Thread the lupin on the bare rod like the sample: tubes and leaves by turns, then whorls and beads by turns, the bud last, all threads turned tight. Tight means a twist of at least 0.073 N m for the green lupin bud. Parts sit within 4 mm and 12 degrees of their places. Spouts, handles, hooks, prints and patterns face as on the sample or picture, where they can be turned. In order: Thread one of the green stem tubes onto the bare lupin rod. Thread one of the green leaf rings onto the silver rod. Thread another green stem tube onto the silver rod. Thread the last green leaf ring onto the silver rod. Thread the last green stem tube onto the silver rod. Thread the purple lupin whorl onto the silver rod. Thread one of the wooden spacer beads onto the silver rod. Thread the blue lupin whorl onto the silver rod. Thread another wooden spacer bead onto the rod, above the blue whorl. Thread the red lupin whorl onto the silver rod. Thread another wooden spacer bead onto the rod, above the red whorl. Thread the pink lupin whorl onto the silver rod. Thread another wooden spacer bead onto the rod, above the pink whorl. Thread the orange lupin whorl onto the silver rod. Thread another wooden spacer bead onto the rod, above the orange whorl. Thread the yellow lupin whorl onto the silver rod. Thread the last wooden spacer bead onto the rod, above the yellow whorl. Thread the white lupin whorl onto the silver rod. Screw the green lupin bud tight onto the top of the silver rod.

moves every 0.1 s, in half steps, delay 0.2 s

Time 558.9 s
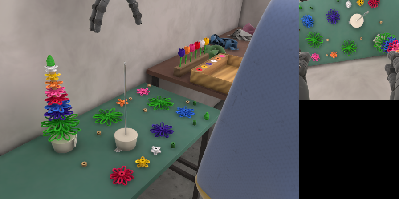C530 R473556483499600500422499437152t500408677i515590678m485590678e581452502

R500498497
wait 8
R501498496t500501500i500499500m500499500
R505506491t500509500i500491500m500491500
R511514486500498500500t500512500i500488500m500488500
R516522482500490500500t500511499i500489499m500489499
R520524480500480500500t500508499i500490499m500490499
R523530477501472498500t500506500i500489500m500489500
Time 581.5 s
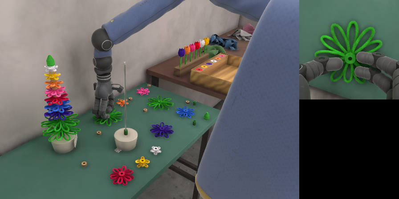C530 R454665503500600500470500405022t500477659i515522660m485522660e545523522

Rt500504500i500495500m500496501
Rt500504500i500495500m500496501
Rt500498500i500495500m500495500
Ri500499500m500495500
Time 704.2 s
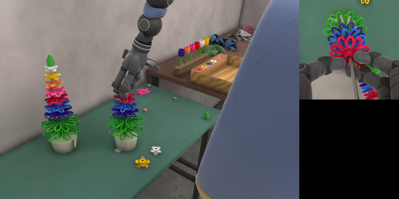C530 R479612455466594501464488408005t500482659i515517661m485503658e575485525

R500498497500480500500e517510511
R500498497500486500500
hold
hold
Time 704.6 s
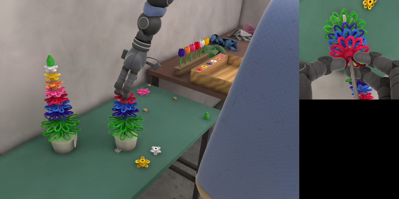C530 R479612455467594495481488403005t500482659i515517661m485503658e579487527

hold
hold
hold
hold
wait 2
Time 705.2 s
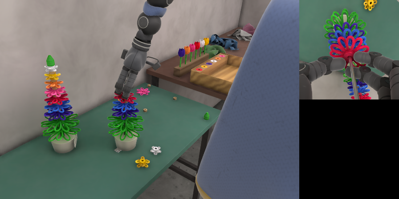C530 R479612455467594494483487402005t500482659i515517661m485503658e579487527

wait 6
R501496498t500504498i500492496
R501494498t500502499i500497499
R501488498t500499500i500501500m500501500
R500484497t500498500i500502500m500502500
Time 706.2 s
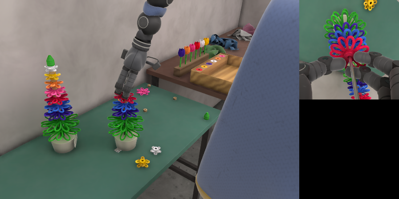C530 R479612455467594494483487402005t500482659i515517661m485503658e579487527

R500484497t500496500i500504500m500504500
R498486496t500492500i500508500m500514501
Rt500494499i500507499m500517501
Ri500502499m500515502
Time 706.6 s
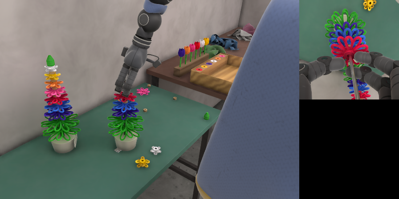C530 R479610455467594494483488402009t500481660i515519661m485505658e581486527

hold
hold
hold
hold
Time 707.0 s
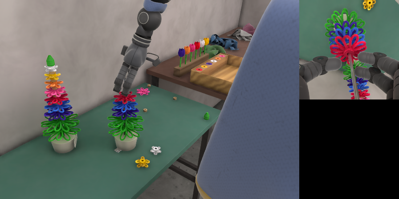C530 R479609455467594494483488402026t500475658i515524660m485522660e581486527

hold
hold
hold
hold
